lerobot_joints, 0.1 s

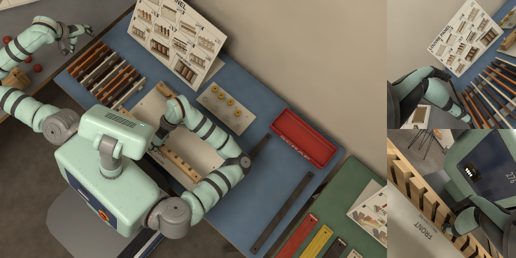R joints 80 27 -55 116 -102 119 67, 258 0 949, -6 6 -100, -100 0 6, 17, tips 13 25 104, 17 55 105, 4 55 106. L joints -38 78 77 127 124 -97 49, 329 454 1061, 0 0 -100, -100 0 0, 81, tips 13 10 103, 18 -89 104, 3 -90 105. Torso joints 192. Base. Camera 6 -306 2305, 27 18 -95, 67 -74 5
{"right_j1.pos": 79.7, "right_j2.pos": 26.6, "right_j3.pos": -54.8, "right_j4.pos": 115.8, "right_j5.pos": -101.5, "right_j6.pos": 119.3, "right_j7.pos": 66.9, "right_grip.pos": 21, "right_thumb_x.pos": 13.4, "right_thumb_y.pos": 25.1, "right_thumb_z.pos": 104.2, "right_index_x.pos": 17.3, "right_index_y.pos": 54.8, "right_index_z.pos": 104.7, "right_middle_x.pos": 4.2, "right_middle_y.pos": 55.2, "right_middle_z.pos": 105.6, "left_j1.pos": -37.8, "left_j2.pos": 77.9, "left_j3.pos": 77.0, "left_j4.pos": 126.9, "left_j5.pos": 123.7, "left_j6.pos": -97.4, "left_j7.pos": 49.2, "left_grip.pos": 100, "left_thumb_x.pos": 12.7, "left_thumb_y.pos": 10.3, "left_thumb_z.pos": 103.3, "left_index_x.pos": 17.8, "left_index_y.pos": -89.0, "left_index_z.pos": 104.3, "left_middle_x.pos": 3.5, "left_middle_y.pos": -89.5, "left_middle_z.pos": 105.3, "t1.pos": 191.7, "forward.pos": 0.0, "left.pos": 0.0, "turn_left.pos": 0.0}

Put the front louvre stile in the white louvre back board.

{"right_j1.pos": 79.6, "right_j2.pos": 26.6, "right_j3.pos": -55.0, "right_j4.pos": 115.8, "right_j5.pos": -101.6, "right_j6.pos": 119.2, "right_j7.pos": 66.8, "right_grip.pos": 3, "right_thumb_x.pos": 15.4, "right_thumb_y.pos": 43.9, "right_thumb_z.pos": 97.9, "right_index_x.pos": 16.8, "right_index_y.pos": 40.5, "right_index_z.pos": 99.8, "right_middle_x.pos": 4.3, "right_middle_y.pos": 45.0, "right_middle_z.pos": 101.5, "left_j1.pos": -37.8, "left_j2.pos": 77.9, "left_j3.pos": 77.1, "left_j4.pos": 126.9, "left_j5.pos": 123.7, "left_j6.pos": -97.4, "left_j7.pos": 49.2, "left_grip.pos": 100, "left_thumb_x.pos": 12.7, "left_thumb_y.pos": 10.3, "left_thumb_z.pos": 103.3, "left_index_x.pos": 17.8, "left_index_y.pos": -89.0, "left_index_z.pos": 104.3, "left_middle_x.pos": 3.5, "left_middle_y.pos": -89.5, "left_middle_z.pos": 105.3, "t1.pos": 191.7, "forward.pos": 0.0, "left.pos": 0.0, "turn_left.pos": 0.0}
